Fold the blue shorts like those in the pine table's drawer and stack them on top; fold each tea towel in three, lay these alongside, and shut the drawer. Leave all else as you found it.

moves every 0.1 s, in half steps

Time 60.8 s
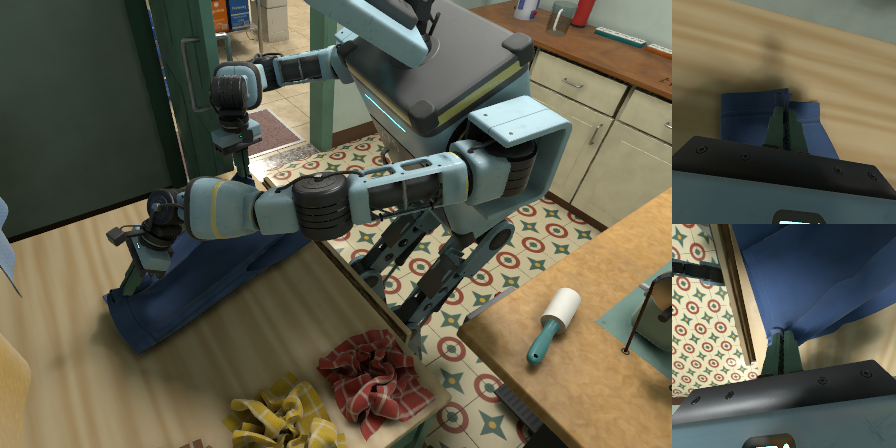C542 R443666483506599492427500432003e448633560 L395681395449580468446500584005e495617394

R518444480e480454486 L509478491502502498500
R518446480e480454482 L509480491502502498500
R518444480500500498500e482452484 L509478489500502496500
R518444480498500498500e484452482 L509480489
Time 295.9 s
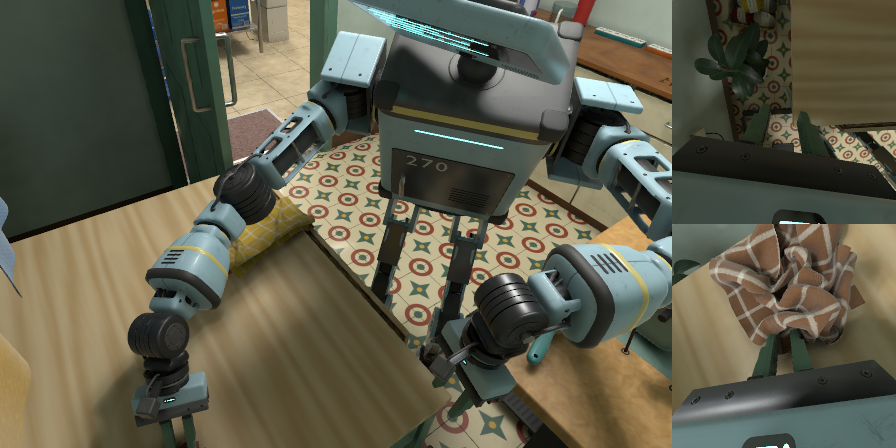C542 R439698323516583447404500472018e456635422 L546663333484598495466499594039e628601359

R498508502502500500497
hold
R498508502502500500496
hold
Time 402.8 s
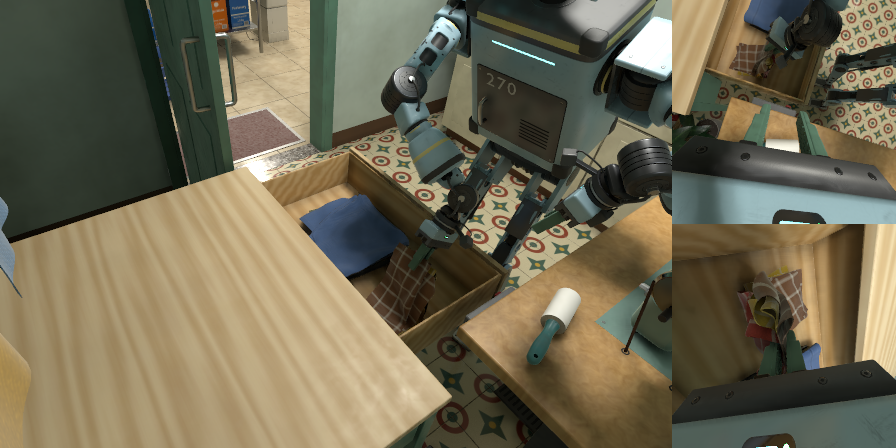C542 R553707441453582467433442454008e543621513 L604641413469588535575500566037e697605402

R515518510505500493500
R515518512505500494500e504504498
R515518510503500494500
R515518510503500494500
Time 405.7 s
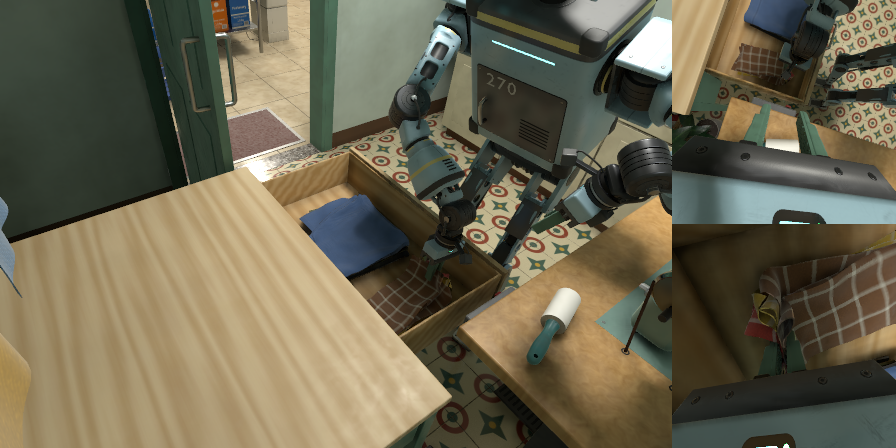C542 R570729453486599491419483444008e549634516 L604641413469588535575500566037e697605402

R507510505502500496500
R506510505502500496500
R506510505502500496500
R506508505502500496500
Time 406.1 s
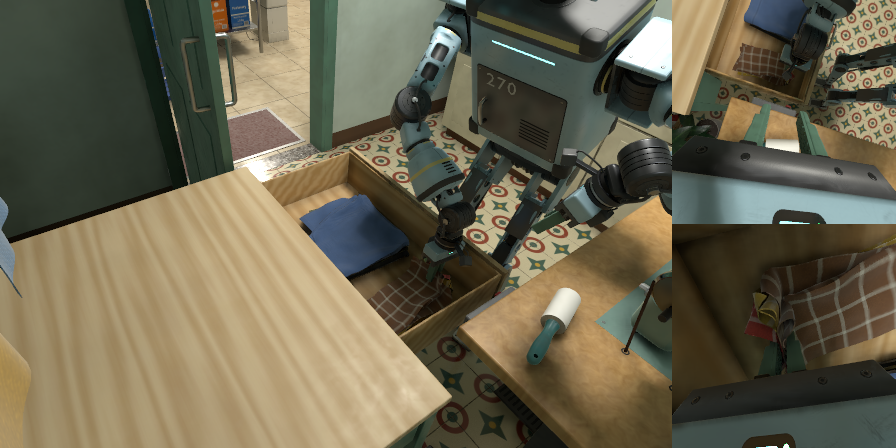C542 R571731454488599492418485444008e550635517 L604641413469588535575500566037e697605402

R506510505502500496500
R506508503502500496500
hold
hold
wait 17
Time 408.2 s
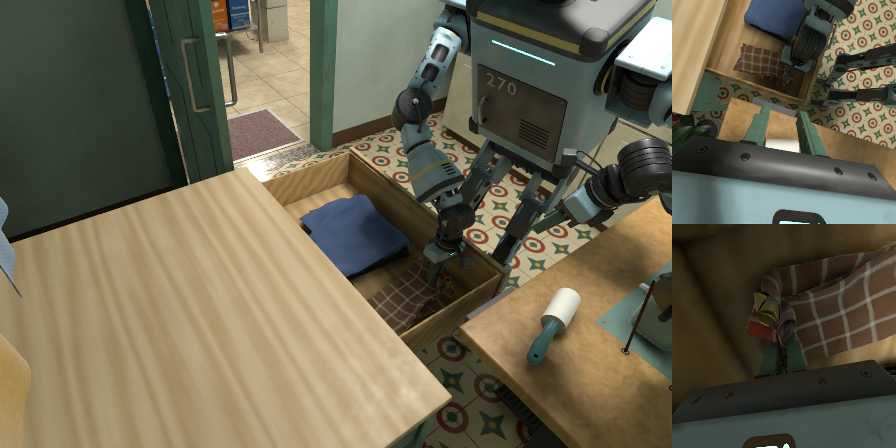C542 R572733455489599493418487444008e551636517 L604641413469588535575500566037e697605402

R502498502502500498540
R502496502502500498540
R502494502500500498540
R502494500500500498540
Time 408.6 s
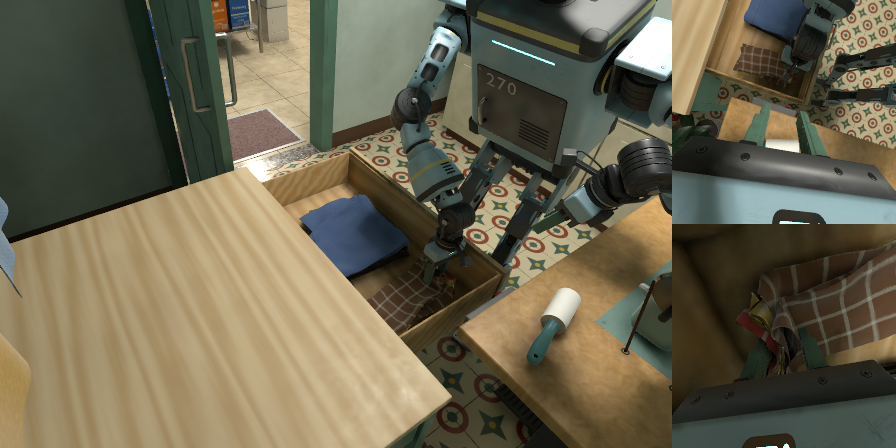C542 R573732455490599494418488444041e550636517 L604641413469588535575500566037e697605402

R502492500500500500536
R502492500
R502492502
R502492500
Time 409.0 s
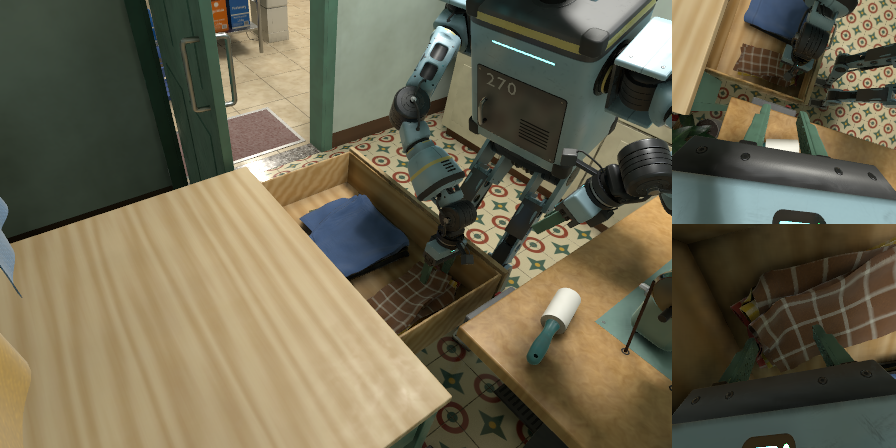C542 R573730455490599494418488444077e549635517 L604641413469588535575500566037e697605402

R500490500
R500490500
R500486502
R502482502
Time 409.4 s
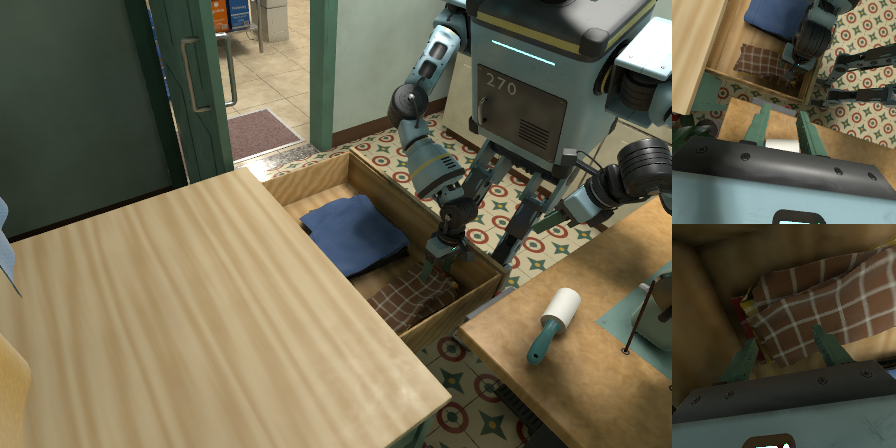C542 R573727456490599494418488444077e548634517 L604641413469588535575500566037e697605402

R500480500502500498500
R502478500
R502478500
R502480502
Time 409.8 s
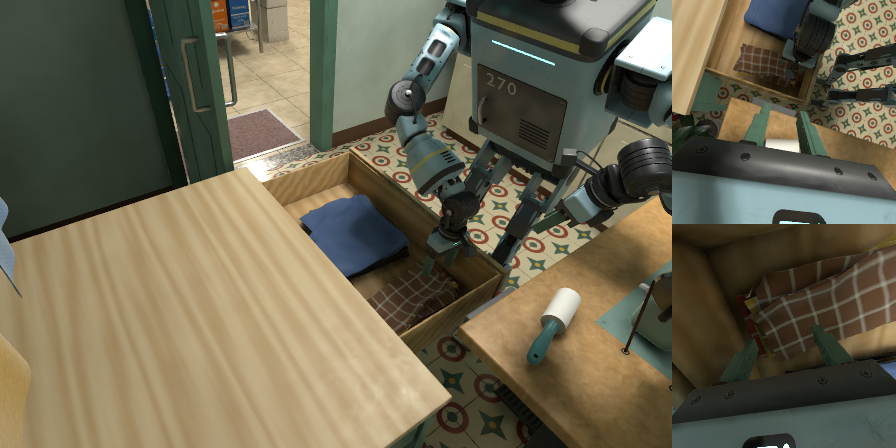C542 R574723456491599494418489444077e545631517 L604641413469588535575500566037e697605402

R500480500e488482497
R500478500e488482497
R502478500e490484499
R502478502500500498500
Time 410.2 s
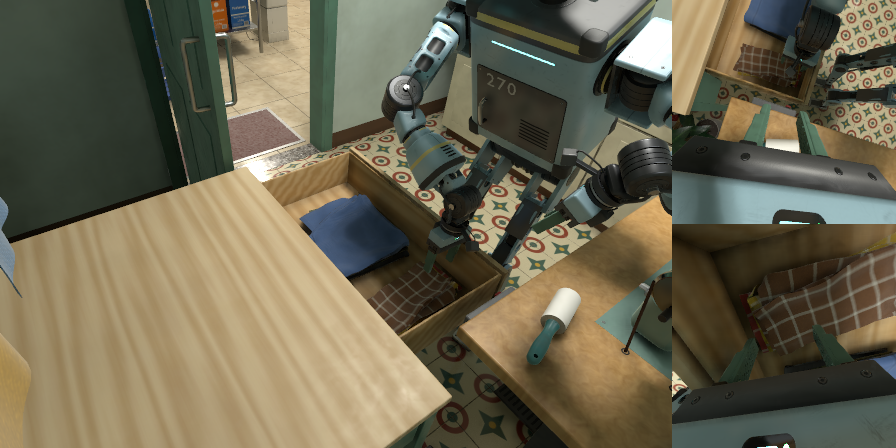C542 R574719456491599494418489444077e543628517 L604641413469588535575500566037e697605402

R502480502
R502482500
R500488500
hold
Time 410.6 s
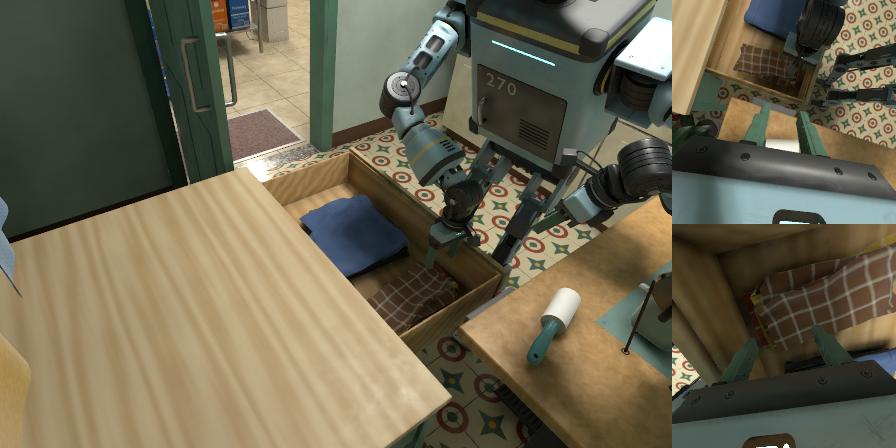C542 R574715456492600494418490444077e541626517 L604641413469588535575500566037e697605402

R500500500
hold
R500496500
R500480504
R499464506
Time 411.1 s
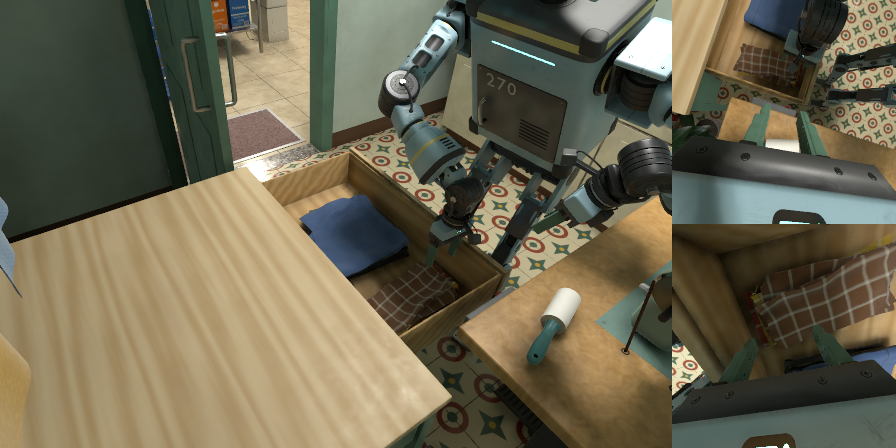C542 R574712456492599494418490444077e540625517 L604641413469588535575500566037e697605402

R501456506
R501452506
R501452508
R499454506e484466500
